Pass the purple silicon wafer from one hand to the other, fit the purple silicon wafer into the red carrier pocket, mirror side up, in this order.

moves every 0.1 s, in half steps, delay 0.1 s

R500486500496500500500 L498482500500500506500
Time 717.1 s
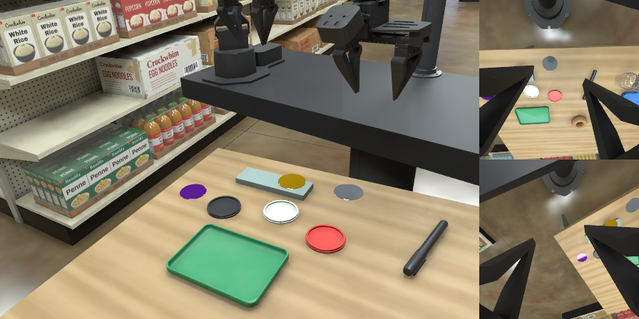C529 R500551453500600501572501430066 L546563402501600500572499430066

R493494490496496500500
R478506473496492500500
R459522447496484500500
R443538422498480500500 L500482502502500504500
R432550407498476498500
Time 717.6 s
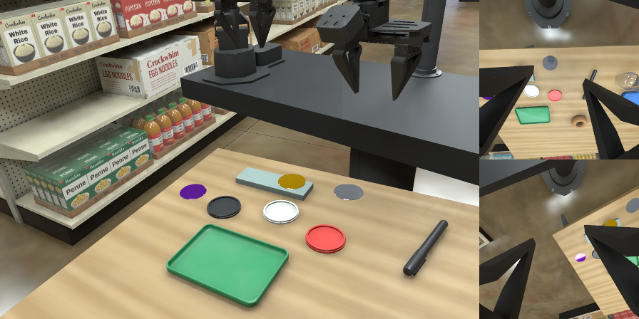C529 R498553451500600501575501433066 L546563402501600500572499430066

R424558401498474498500
R420564399498474498500
R420566399498474500500
R422568399498476500500
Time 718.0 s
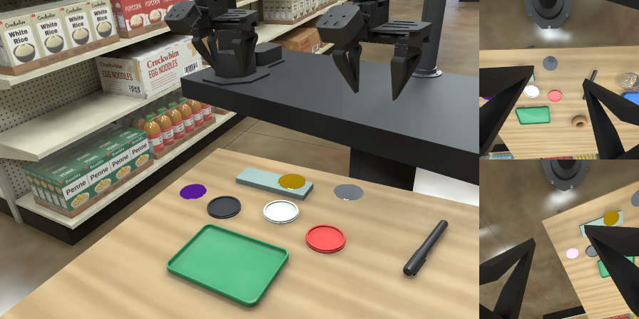C529 R487563438500600503584501445066 L546563402501600500572499430066

R424568403498476500500
R426570407498476500500
R430572409498476500500
R435572416498478500500
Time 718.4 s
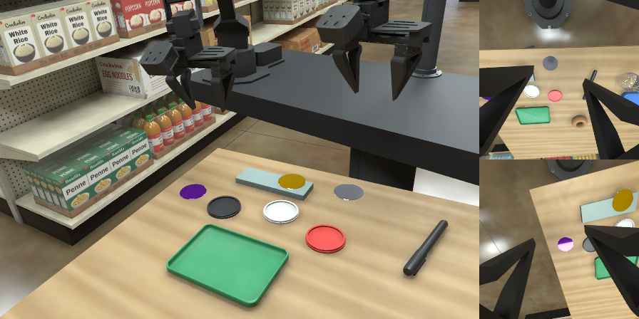C529 R476575423500600503591501458066 L546563402501600500572499430066

R445568426498482500500
R454562443498486500500
R466552462498490500500
R477538479
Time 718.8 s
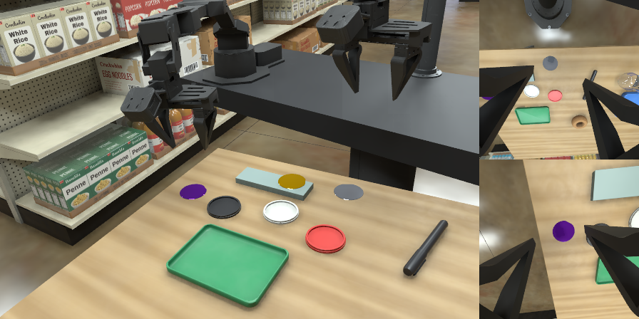C529 R467589410501600504595501469066 L546563402501600500572499430066

R487518489
R493500492496498502500
hold
hold
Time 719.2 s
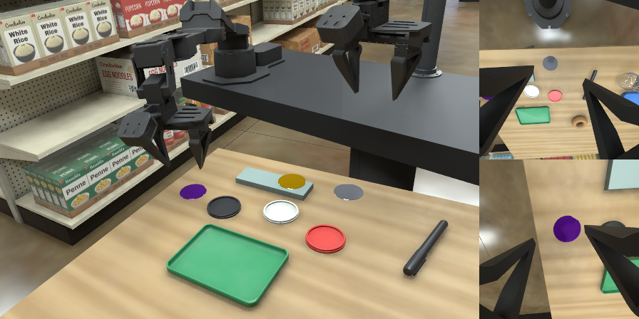C529 R465595409501600505596501471066 L546563402501600500572499430066

hold
hold
hold
R499486488494500504472
R501492480490500507500
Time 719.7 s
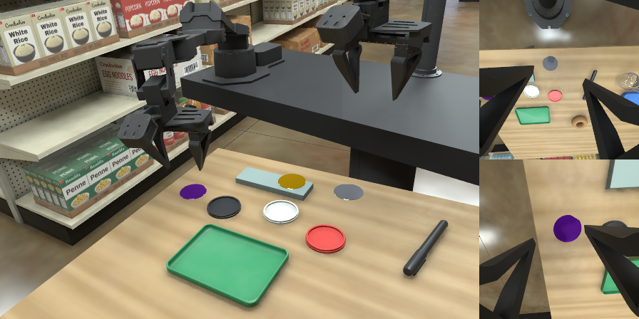C529 R465595409500600505596501471066 L546563402501600500572499430066

R504500470487498509500
R508506462483496511500
R509512460483496513500
R507512460483496513500
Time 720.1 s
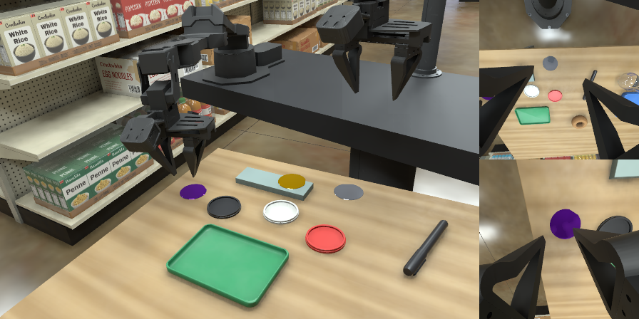C529 R465598406496600501596504472038 L546563402501600500572499430066

R504514462483496511500
R502514468485496509500
R502506476
hold
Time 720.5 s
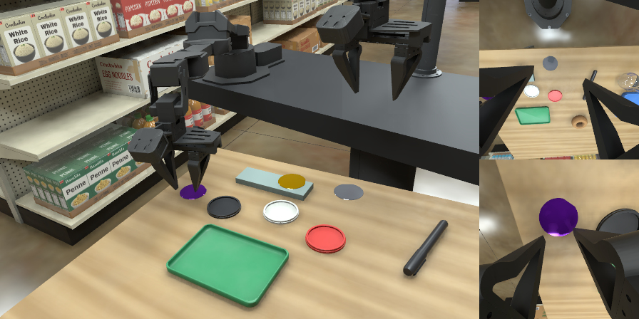C529 R466602401491599494596507474038 L546563402501600500572499430066

R503494492
hold
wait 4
R503474488488498503500
R505462482480496507500
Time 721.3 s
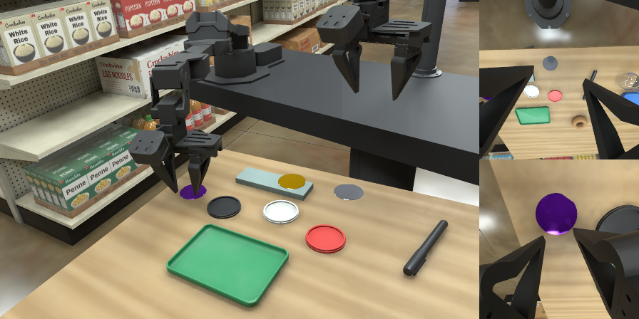C529 R466603400490599493596508474038 L546563402501600500572499430066

R506446476473496508500
R506454476473496508500
R505460480
R505466484
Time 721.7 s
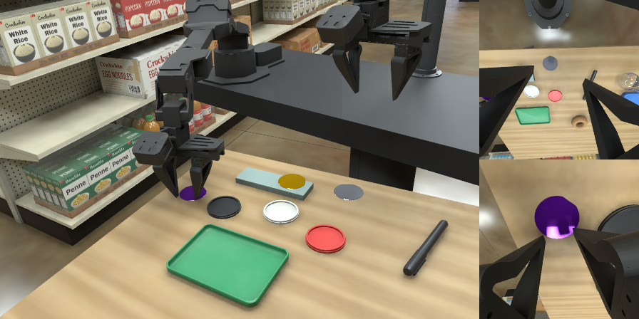C529 R466605399487598486596509475038 L546563402501600500572499430066

R508466495490494501500
R512466507494490502500
R517466519498486500500
R520466531500482500500
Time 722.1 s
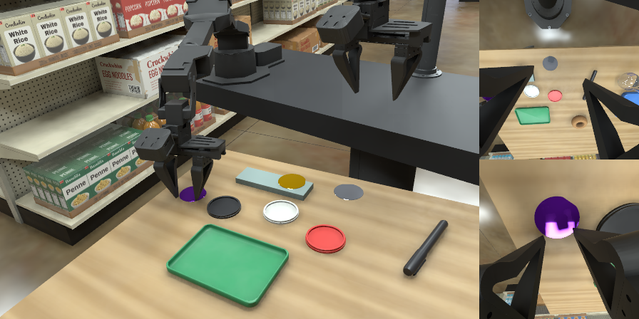C529 R466605399487598483597509477038 L546563402501600500572499430066

R522468537502480500500
R521468541502478500500
R521470541502478500500
R521470541502478500500
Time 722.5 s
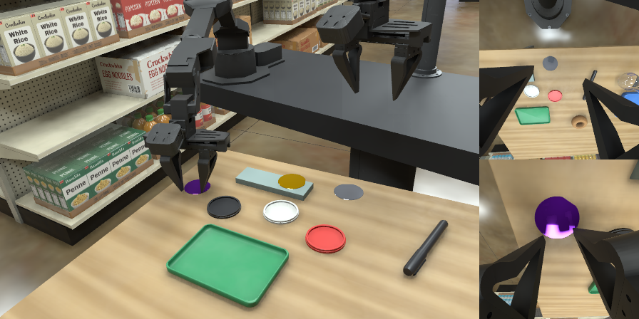C529 R468605405488598485599510486038 L546563402501600500572499430066

R521470541500478500500
R521472541500478500500
R521472541500480500500
R521474543500480500500
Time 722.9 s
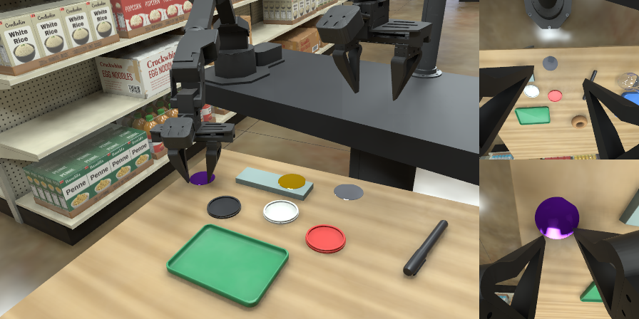C529 R471605413490599487599510497038 L546563402501600500572499430066

R523474544500478500500
R523474544500478500500
R523474544500478500500
R523476544498478500500
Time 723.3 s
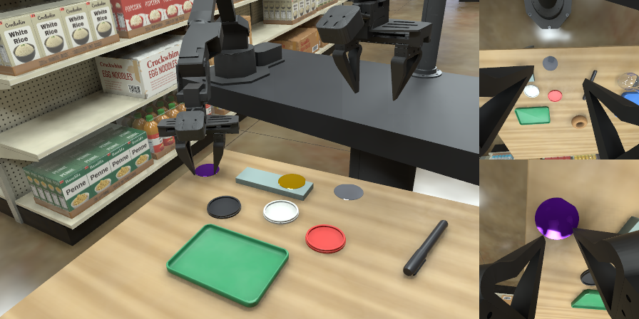C529 R473605420491599489599510508038 L546563402501600500572499430066

R523476544498478500500
R523476544498478500500
R523476544498480500500
R521476543498480500500
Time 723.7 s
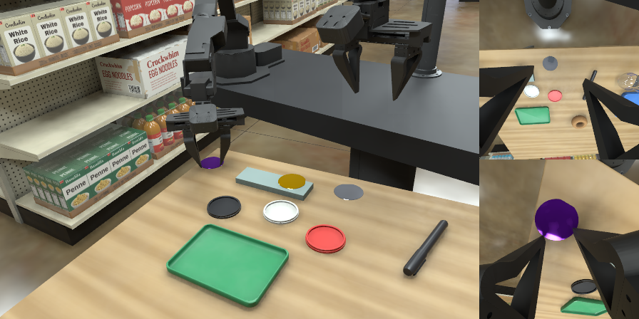C529 R476605427493599490598509519038 L546563402501600500572499430066

R519476541498480500500
R518478537498482500500
R516478529498484500500
R515476521496488500500
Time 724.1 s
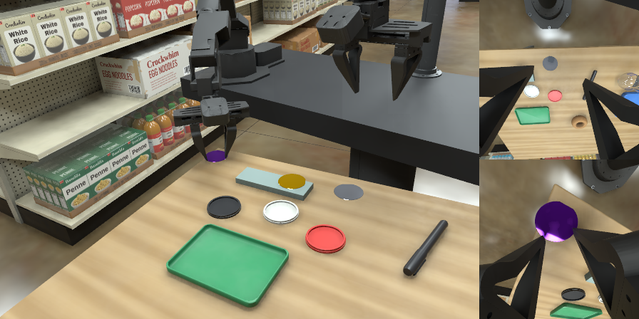C529 R479605435494599491595509530038 L546563402501600500572499430066

hold
R508476505
hold
hold
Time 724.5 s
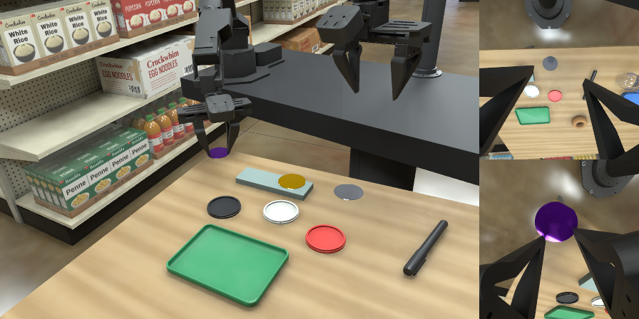C529 R480605438494599491594508533038 L546563402501600500572499430066

hold
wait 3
R507488488498506502500
R507500482500514504500
R508504476500518504500
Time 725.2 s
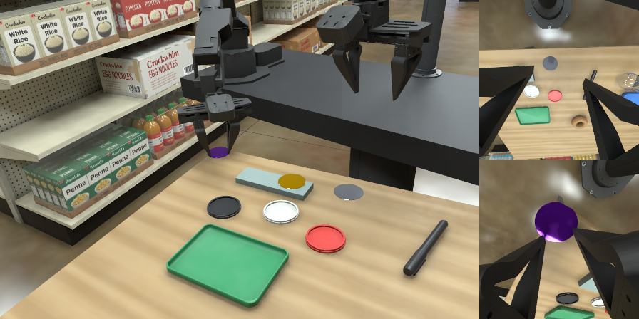C529 R480605438494599492594508532038 L546563402501600500572499430066

R506508474500516502500
R505514484
R504516496502506500500
R502504502498500500500
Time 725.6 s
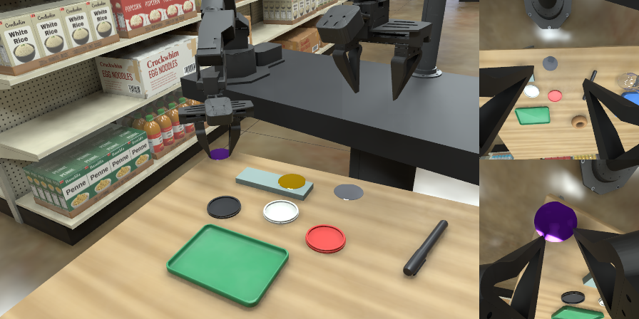C529 R480605436492599492596510525038 L546563402501600500572499430066

R502490506496498500500
R501488508494494500500
R501486512
R501488514498492500500
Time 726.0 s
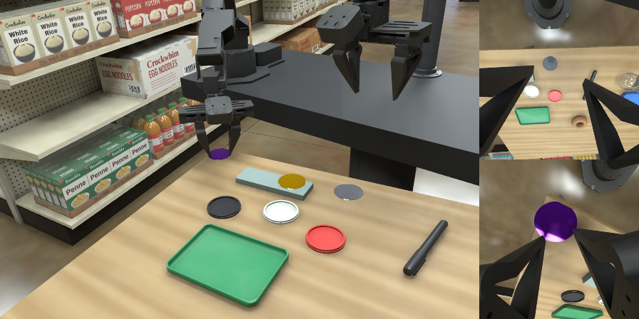C529 R480605436492599491596510525037 L546563402501600500572499430066

R501488514
R499488510498494500500
hold
hold
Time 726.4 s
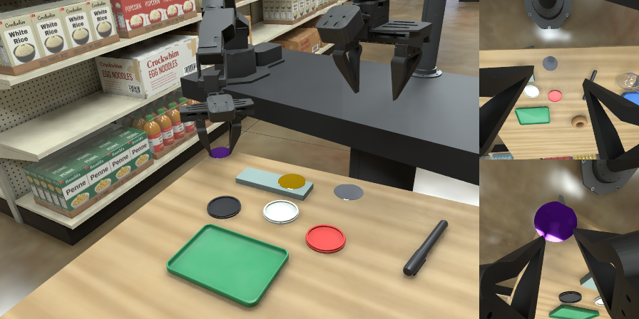C529 R481605438493599490595510528038 L546563402501600500572499430066

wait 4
R498486506
R495486510
R493486512
R493486512
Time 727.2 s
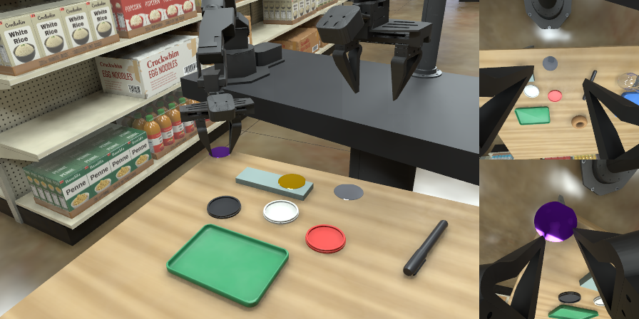C529 R481605438493599490595510529038 L546563402501600500572499430066

R493486512
R493486510
hold
hold
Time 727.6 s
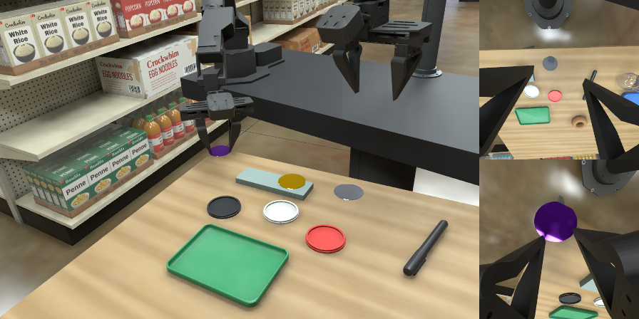C529 R481605440493599490595510529038 L546563402501600500572499430066

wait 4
R494474496494500502500
R493464488492500501500
R493460488490500501500
R493460488492500501522
R496474498504498504500 L498480500
R499490510518494505500
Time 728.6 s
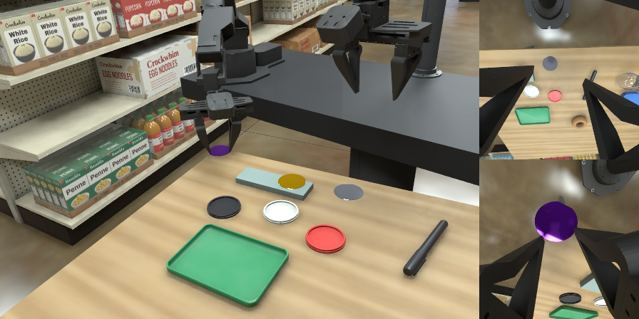C529 R480605440493599490595510529056 L546563402501600500572499430066

R499496512528492508500
R499506516534492508500
R497514514526494508500
R497518510516496505500
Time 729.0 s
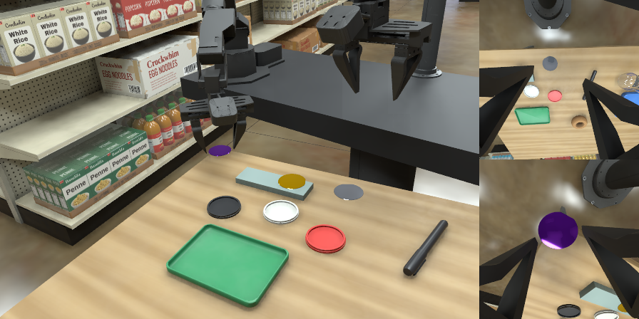C529 R480605443490599504594509532060 L546563402501600500572499430066

R500514502
hold
hold
hold
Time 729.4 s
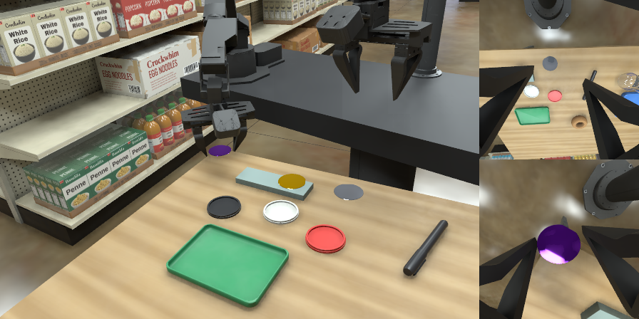C529 R479609446488599512594508534060 L546563402501600500572499430066

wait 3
R501476486494500500500
R501462480490500499500
R502450476488500499500
R502444472486500497500
R501464482490500497500
R500488494496500498500
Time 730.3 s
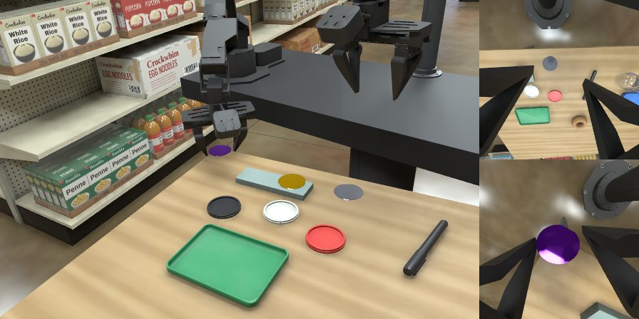C529 R480609445488599512594507534060 L546563402501600500572499430066

R498496498
R498498498
hold
hold
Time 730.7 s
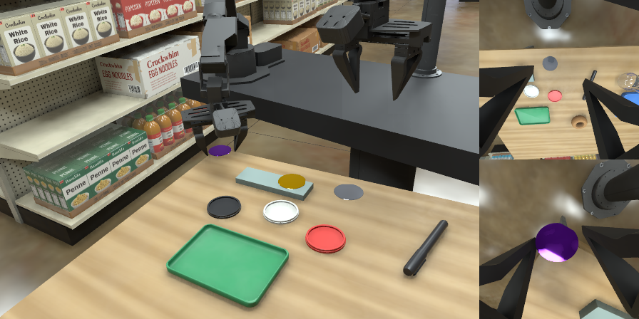C529 R480608445489599511594507534060 L546563402501600500572499430066

hold
R498494498
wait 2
R499476492494500500500
R497462486490500501500
R497450480488500501500
R495446478
R497466486492500499500
R499494492498500500500
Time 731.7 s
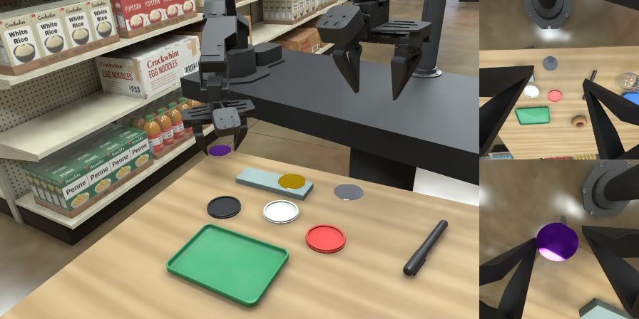C529 R480608445489599511594507534060 L546563402501600500572499430066

R498500494
hold
hold
hold
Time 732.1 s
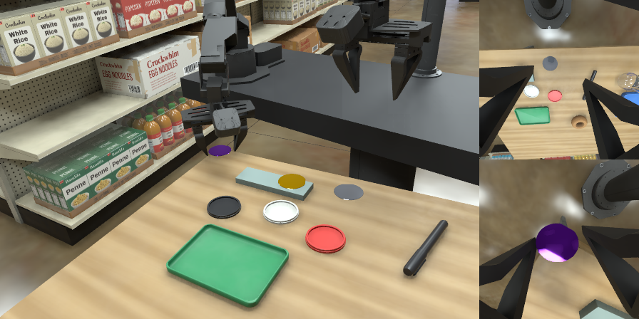C529 R480608445489599511594507534060 L546563402501600500572499430066

L498482500
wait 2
R499478488494500500500
R499462484490500501500
R497452480488500501500
R497448478
R499468486492500499500
R498494494498500500500
R498500496
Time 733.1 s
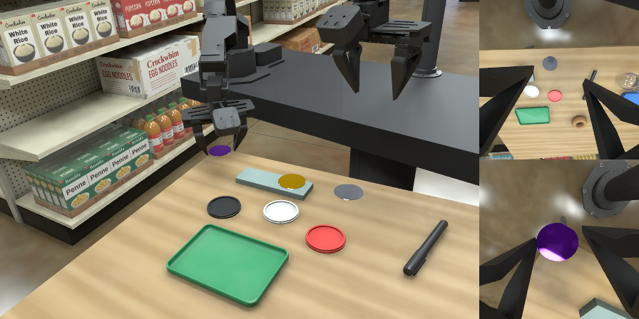C529 R480608445489599511594507534060 L546563402501600500572499430066

hold
R498500496
hold
hold
hold
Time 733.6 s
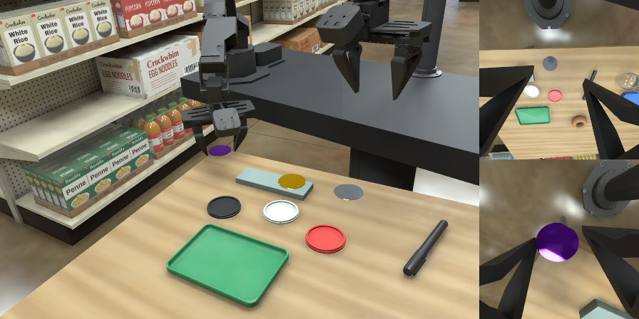C529 R480608445489599511594507534060 L546563402501600500572499430066

hold
hold
R497488492498502500500
R495480486496502500500
hold
R495480484
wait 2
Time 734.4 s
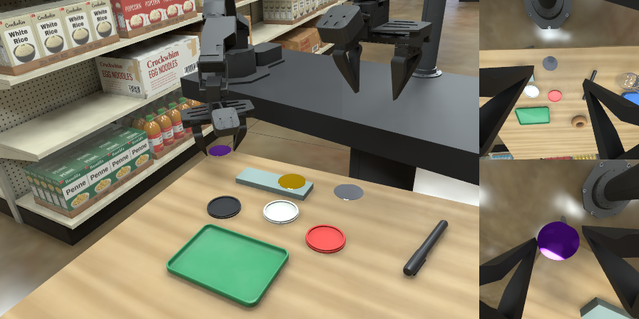C529 R479608445489599511594507534060 L546563402501600500572499430066

hold
hold
hold
R497486488496502500497
hold
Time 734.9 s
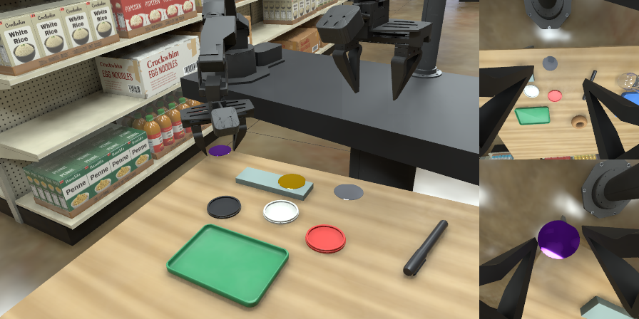C529 R479608445489599511594507534059 L546563402501600500572499430066

R497486488496502500497
hold
R497488490496500500497
hold
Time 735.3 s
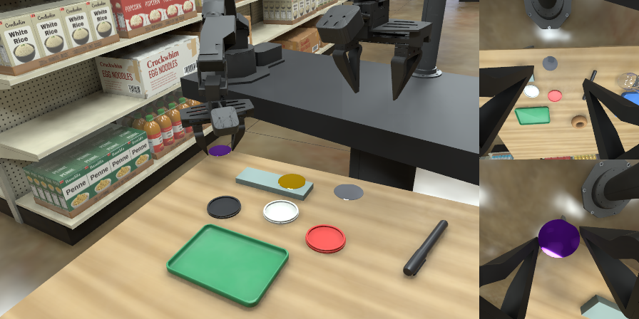C529 R479607444489599511594507534051 L546563402501600500572499430066

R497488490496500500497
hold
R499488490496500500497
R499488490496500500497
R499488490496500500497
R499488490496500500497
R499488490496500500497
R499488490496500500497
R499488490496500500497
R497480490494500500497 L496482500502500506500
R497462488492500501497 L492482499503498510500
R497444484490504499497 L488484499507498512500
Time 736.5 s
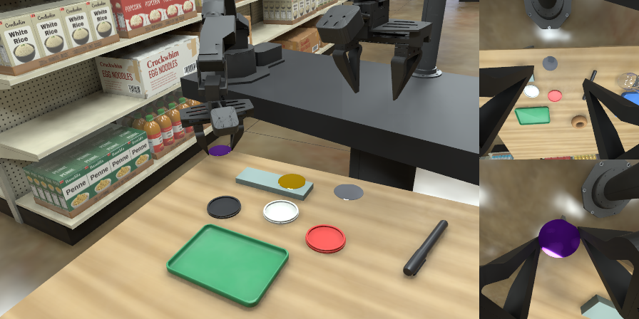C529 R479607444489599511594507534050 L546563402501600500572499430066

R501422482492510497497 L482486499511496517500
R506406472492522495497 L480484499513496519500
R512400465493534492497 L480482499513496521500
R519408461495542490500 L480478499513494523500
